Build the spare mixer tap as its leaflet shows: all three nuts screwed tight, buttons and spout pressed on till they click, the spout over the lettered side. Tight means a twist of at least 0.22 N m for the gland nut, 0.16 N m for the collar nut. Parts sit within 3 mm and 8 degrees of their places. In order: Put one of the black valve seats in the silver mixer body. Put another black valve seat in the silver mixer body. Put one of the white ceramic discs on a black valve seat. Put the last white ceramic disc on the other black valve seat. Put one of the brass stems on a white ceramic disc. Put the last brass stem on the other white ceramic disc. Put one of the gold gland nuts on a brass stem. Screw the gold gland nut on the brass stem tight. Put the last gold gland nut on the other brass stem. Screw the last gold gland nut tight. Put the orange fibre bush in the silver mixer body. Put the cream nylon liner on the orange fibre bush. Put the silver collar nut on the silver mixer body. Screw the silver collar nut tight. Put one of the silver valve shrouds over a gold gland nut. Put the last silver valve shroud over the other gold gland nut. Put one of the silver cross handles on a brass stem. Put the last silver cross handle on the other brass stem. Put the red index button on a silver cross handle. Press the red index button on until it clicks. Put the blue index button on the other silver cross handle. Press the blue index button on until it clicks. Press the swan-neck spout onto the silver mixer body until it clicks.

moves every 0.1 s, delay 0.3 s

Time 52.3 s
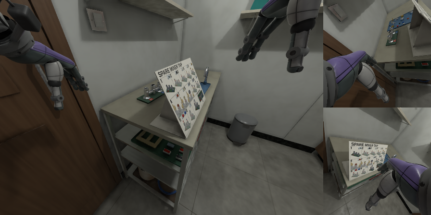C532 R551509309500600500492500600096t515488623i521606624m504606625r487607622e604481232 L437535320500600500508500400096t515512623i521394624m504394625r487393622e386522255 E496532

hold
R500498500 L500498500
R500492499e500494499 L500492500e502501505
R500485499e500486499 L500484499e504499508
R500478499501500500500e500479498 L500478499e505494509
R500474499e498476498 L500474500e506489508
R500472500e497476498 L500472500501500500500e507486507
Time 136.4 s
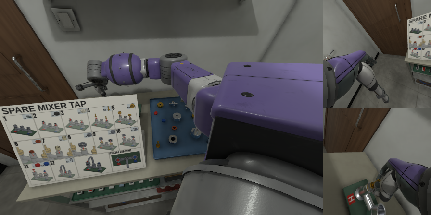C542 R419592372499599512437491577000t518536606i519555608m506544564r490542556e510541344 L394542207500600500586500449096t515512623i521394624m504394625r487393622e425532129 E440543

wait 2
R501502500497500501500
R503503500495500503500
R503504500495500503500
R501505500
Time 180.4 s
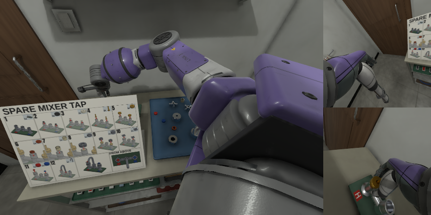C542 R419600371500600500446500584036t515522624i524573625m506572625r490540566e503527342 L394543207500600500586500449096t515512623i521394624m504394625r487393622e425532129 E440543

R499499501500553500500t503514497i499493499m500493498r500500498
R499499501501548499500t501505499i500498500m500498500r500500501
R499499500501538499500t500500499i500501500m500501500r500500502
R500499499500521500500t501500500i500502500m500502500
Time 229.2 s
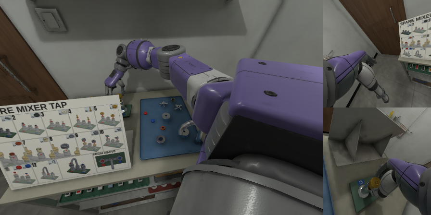C542 R439592372500600500428500430033t515522624i524570625m506570625r490543556e509535343 L394542207500600500586500449096t515512623i521394624m504394625r487393622e425532129 E440543

R500507500
R500503500
R500501500
hold
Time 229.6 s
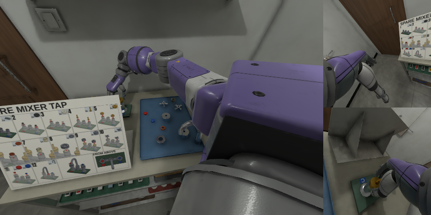C542 R439598371499600500428500430033t515522624i524570625m506570625r490543556e507538343 L394542207500600500586500449096t515512623i521394624m504394625r487393622e425531129 E440543

hold
Re498496500
hold
Re497491500
hold
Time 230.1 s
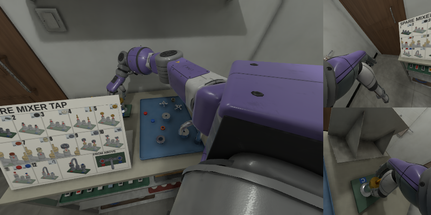C542 R439598371499600500428500430033t515522624i524570625m506570625r490543556e507539343 L394542207500600500586500449096t515512623i521394624m504394625r487393622e425532129 E440543

Re496490500
hold
hold
hold
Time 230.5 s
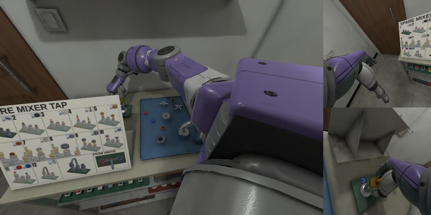C542 R439598372499600500428500430033t515522624i524570625m506570625r490543556e506536343 L394542207500600500586500449096t515512623i521394624m504394625r487393622e425532129 E440543

R500501500500503499500t500515497i499493499m500494499
R500501500500508499500t501520495i499490498m500491498
R501501500500521500500t501521495
R500501501500533500500e542493509
R500501500500540500500
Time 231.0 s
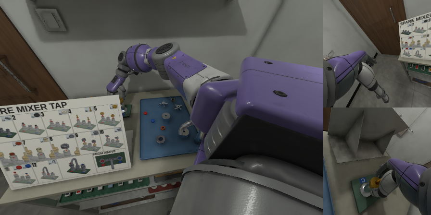C542 R439598371500600500427500431033t515522624i524570625m506570625r490543556e506534343 L394542207500600500586500449096t515512623i521394624m504394625r487393622e425532129 E440543

R500501500500542500500
R500501500501541501500t504521495e527481501
R500501500500536501500
R500501500500531501500
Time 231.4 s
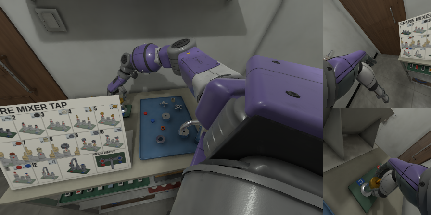C542 R439598372501600500406501465032t514523624i524569625m507569625r490543556e520531346 L394542207500600500586500449096t515512623i521394624m504394625r487393622e425532129 E440543

R500501500500529500500
R500501499500530499500e497485498
R500501499499531499500e499498500
R500501499500532500500e500508502
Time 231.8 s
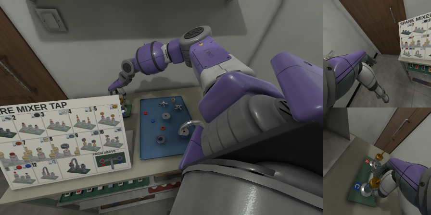C542 R439598372500600500401500516032t514523624i524569625m507569625r490543556e528523346 L394542207500600500586500449096t515512623i521394624m504394625r487393622e425532129 E440543

R500501500500533500500e497513502 Le500501501
R499501500500539500500e490517502 Le500501500
R499501500500549500500t505520495i498490498m499490497
R499501500500557499500
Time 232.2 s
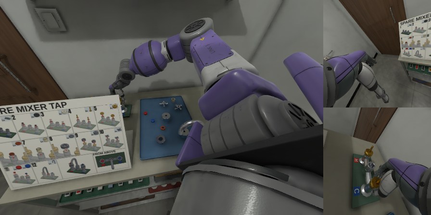C542 R439598371500600500417500556032t513523624i524569625m506570625r490543556e528521345 L394542207500600500586500449096t515512623i521394624m504394625r487393622e425531129 E440543

R499501500500561499500
R499501500500561499500
R499501500500559499500e446506485
R499501500500560499500
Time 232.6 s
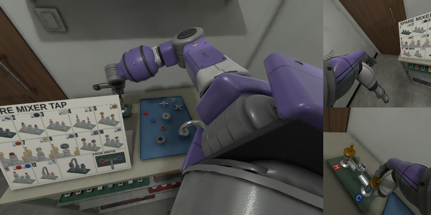C542 R439598371499600500467500594032t515523624i524569625m506570625r490543556e519525345 L394542207500600500586500449096t515512623i521394624m504394625r487393622e425532129 E440543

R499501500500561499500e443512476
R499501499500557499500t503511498i499495499m500495499
R499501499499549499500t501500500i500501500m500499500
R499501499499533500500t501499500m500501500
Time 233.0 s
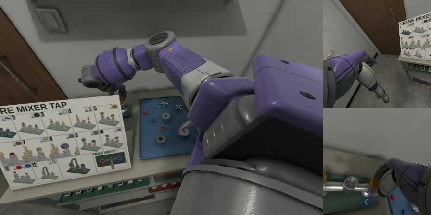C542 R439598372499600501558500582032t514522625i524569625m505569625r490543556e493529338 L394542207500600500586500449096t515512623i521394624m504394625r487393622e425532130 E440543

R499501498499514500500t501499500i500501500
R499501498499492500500t501498500i500502500m500501499
R500501498499473500500t500497500i500502500m500501499e523483516
R500501499500458500500t500495500i500506500m501505500r500499504
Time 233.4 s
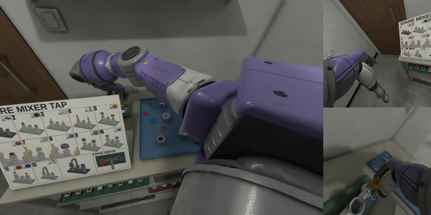C542 R439598372500600501593500536036t514521625i524571626m505572626r490543556e481535330 L394542207500600500586500449096t515512623i521394624m504394625r487393622e425532129 E440543

R501500500500448500500t500497500i500505500m501505500r500498506
R501501499500443499500i500503500r500497507
R501500499499440500500t501500500m500501500r500499505e552487520
R500501499499441500500i500499500m500499500r500500504
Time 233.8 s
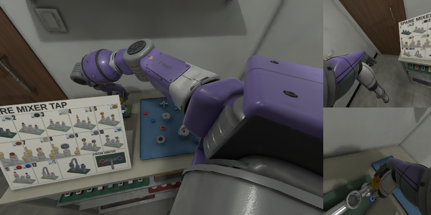C542 R439599372500600501576500565042t514518625i524574626m505574625r490542557e489530335 L394542207500600500586500449096t515512623i521394624m504394625r487393622e425532129 E440543

R501501499499440500500
R501501499499441500500e552501509
R500500500499442501500r500500501e546508506
R500500501500446501500t500505500i500494500m500495500 Le500499500
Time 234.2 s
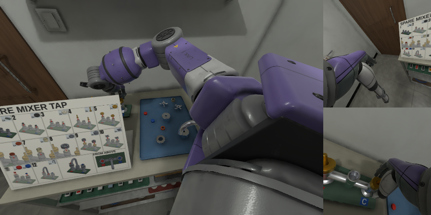C542 R439599371501600500493500600046t515517625i524577626m506577625r490540565e515525345 L394542207500600501586500449096t515512623i521394624m504394625r487393622e425532129 E440543

R501500502500454501500
R500498502500464501500t500505500i500494500m500495500
R500501501499484501500t500505500i500494500m500495500
R500500501499503500500i500499500m500499500
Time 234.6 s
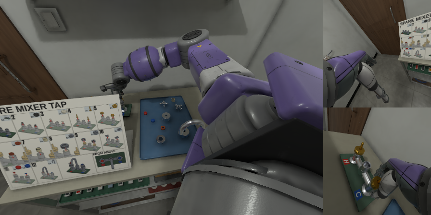C542 R439599371501600500430501571043t515518625i524575626m506576625r490540566e527526346 L395542207500600500586500449096t515512623i521394624m504394625r487393622e425532129 E441543

R500501500499523500500t500505499i499497499m500498499
R500501500500538500500t501513497i499493498m500494498r500500497
R499500500500550500500t502519495i498488497m500490497
R499500501501558500500t503519495m500489497r500500497e461496497
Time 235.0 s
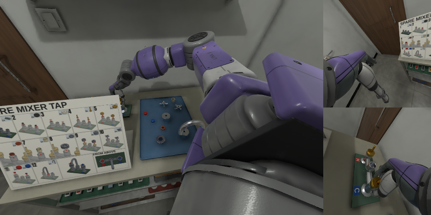C542 R439599371501600500415500552035t515522625i524571626m506572626r490540566e530527346 L394542207500600500586500449096t515512623i521394624m504394625r487393622e425532129 E441543

R499500501501560500500r500500497
R500499501501560500500m500491497
R500500500500560499500r500500497e445504486
R499500500500561499500r500501497
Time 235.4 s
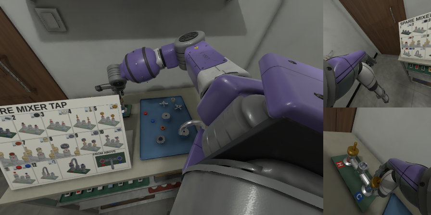C542 R439599371500600499460501592032t515523624i524570626m506571625r490540563e521527346 L394542207500600500586500449096t515512623i521394624m504394625r487393622e425532129 E440543

R499499500500561499500
R500499500500558500500t502513497i499493498m500495498r500500499
R500499499500551500500t501503500i500499500m500499500r500499501
R499500499500539499500t501499500i500501500m500501500
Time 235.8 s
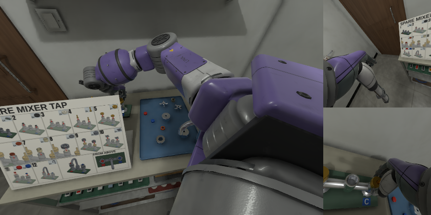C542 R439600372499600500543500590032t515523624i524569625m506570625r490541559e500529341 L394542207500600500586500449096t515512623i521394624m504394625r487393622e425532129 E440543

Rt501499500i500502500m500501500
R500500498500500500500t501498500i500502500m500501500r500500501e499496500
R500500499500479500500t500497500i499502500m500501500
R501500500500464500500t500495500i499505500m500504500r500500502
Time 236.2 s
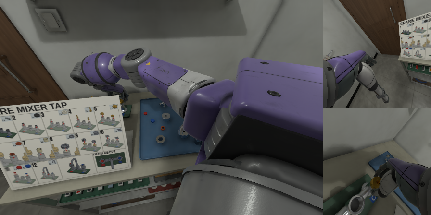C542 R439600372500600500593500536035t514521625i524571626m506573626r490540559e480537329 L394542207500600500586500449096t515512623i521394624m504394625r487393622e425532129 E440543

R500500500500451500500r500500504
R500500500500444500500t500498500i500503500r500500504e548482524
R501500499499440500500r500500504
R501500499499440500500i500499500
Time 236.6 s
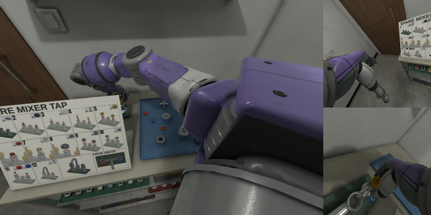C542 R439600371500600500581500559041t515519624i524575626m506575626r490540560e487533334 L394542207500600500586500449096t515512623i521394624m504394625r487393622e425532129 E440543

R501500500499441500500e555495514
R501500500500441500500
R500500500500441500500e548500506
R500499500499444501500t500503500i500496500m500496500
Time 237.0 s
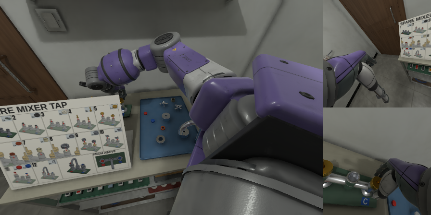C542 R439599371500600500512500599046t515516624i524577626m506577626r490540565e508527343 L394542207500600501586500449096t515512623i521394624m504394625r487393622e425532129 E441543

R500500501499451501500t500505500i500494500m500494500
R501500502499459501500t500505500i500493500m500494500
R500500502500476501500t500505500i500493500m500494500e506499500
R500499501500494501500t500504500i500498499m501499499
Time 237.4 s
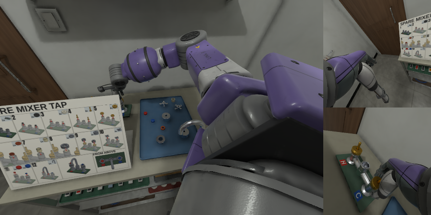C542 R439599371501600500435501576044t515517624i524576626m506576626r490540566e526527346 L394542207500600501586500449096t515512623i521394624m504394625r487393622e425532129 E440543

R500500500500516500500t500503499i500496499m501498499
R500500500499532500500t501511498i499493499m500494498r500500498
R500500500500546500500t502517496i498489498m499489497r500500497
R500500501500555500500t503519495i498488497m499488496r500500497e466496498
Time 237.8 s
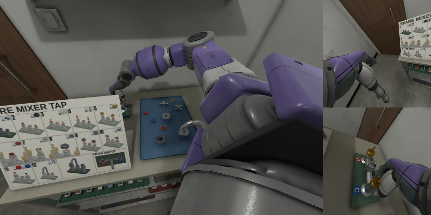C542 R439599371500600500413500549035t515522625i524571626m506572626r490540566e530527346 L394542207500600500586500449096t515512623i521394624m504394625r487393622e425532129 E441543

R500500501501560500500r500500497
R500500500501561500500r500500497
R500500500501562499500t502519495m500491497r500500497e444501487
R499499500500560499500r500501497
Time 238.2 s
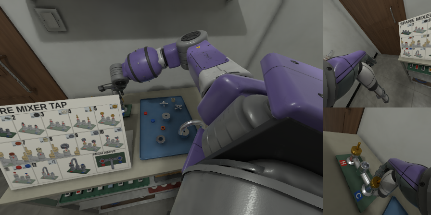C542 R439599371500600499452501587032t515523624i524569626m506571626r490540563e523526346 L394542207500600500586500449096t515512623i521394624m504394625r487393622e425532129 E441543

R499499500500561499500
R499499500500559500500t502517496i499491498m500492498r500500498
R500499499500553500500t501507499i499496499m500497499r500499500
R500499499500545499500t501500500i500501500m500500499r500499501
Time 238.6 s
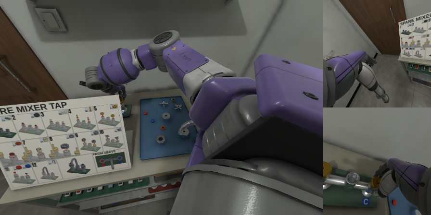C542 R439600372500600500545500589032t515523624i524569626m506570625r490541559e497529339 L394542207500600500586500449096t515512623i521394624m504394625r487393622e425532129 E440543

R499500499500531499500t501499500i500501500m500501500
Rt501498500i500502500m500501500
R500500499500503500500t501497500i500502500m500501500
R500500499t500495500i499504500m500504500r500500501
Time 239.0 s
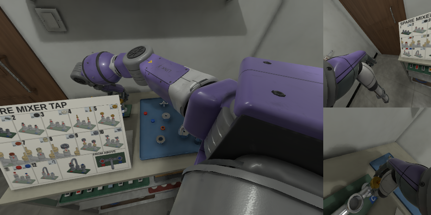C542 R439600372500600500590500543034t514522624i524570626m506572625r490540558e483535331 L394542207500600500586500449096t515512623i521394624m504394625r487393622e425532129 E440543

Rt500497500i499506500r500500504
Rt500498500i499504500r500500505
Rr500500505
R500500500500498500500
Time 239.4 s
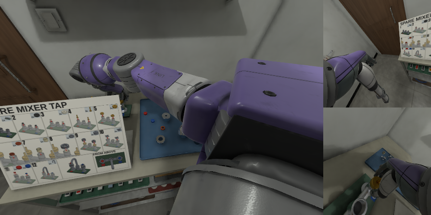C542 R439599371500600500595500532040t515519624i524573626m506574626r490540559e479537328 L394542207500600500586500449096t515512623i521394624m504394625r487393622e425532129 E440543

R500500500500494500500e506493505
R500500501500483500500r500500501
R501500501500470500500
R501500500500457500500i500499499
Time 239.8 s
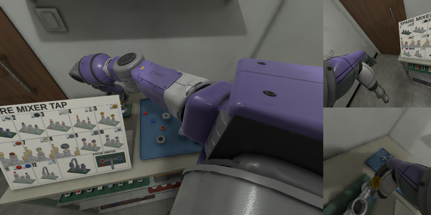C542 R439600371500600500594500533045t515517624i523577626m506577626r490540565e479537328 L394542207500600500586500449096t515512623i521394624m504394625r487393622e425532129 E440543

R501499500500449500500e546482524
R501500499499444500500m501500500
R500500499499441500500e551488519
R500501499499441500500
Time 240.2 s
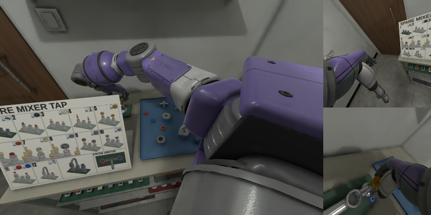C542 R439600372500600501574499567045t515517624i523577626m506577626r490540566e490531336 L394542207500600500586500449096t515512623i521394624m504394625r487393622e425532129 E441543

R501500499499442500500e553496512
R501500500499441500500 Le500500500
R501500500499442501500
R500498501500449501500
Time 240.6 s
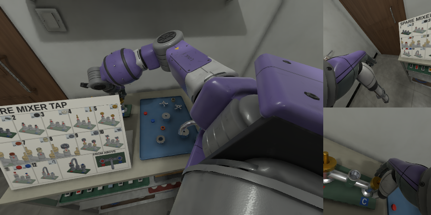C542 R439600371501600500492500600045t515517624i523576625m507577626r490540566e515526345 L394542207500600501586500449096t515512623i521394624m504394625r487393622e425532129 E440542

R501502501500456501500
R499500501499462501500
R500500502499465500500
R500499502500466500500
